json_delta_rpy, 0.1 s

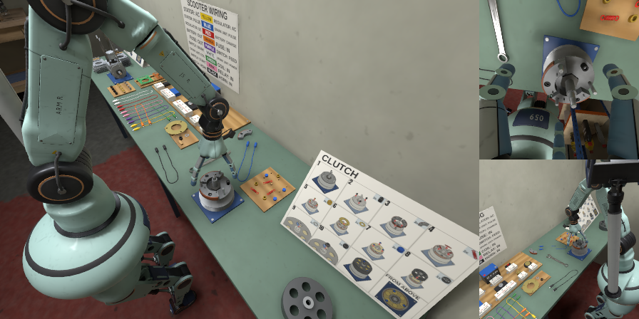R 334 -72 145, -14 -2 -99, -33 -94 7, 142, tips 0 -82 147, 71 41 147, -71 41 147. Base. Camera 109 -535 736, 41 55 -73, 79 -61 -2

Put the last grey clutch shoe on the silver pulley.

{"arm": {"position": {"x": 0.3, "y": -0.4, "z": 3.8}, "rotation": {"roll": 0.0, "pitch": 0.0, "yaw": 0.3}, "grip": 0.88, "thumb": {"thumb_x": 0.0, "thumb_y": 3.7, "thumb_z": -0.1}, "index": {"index_x": -2.7, "index_y": -1.3, "index_z": 0.3}, "middle": {"middle_x": 2.3, "middle_y": -1.4, "middle_z": 0.3}}}
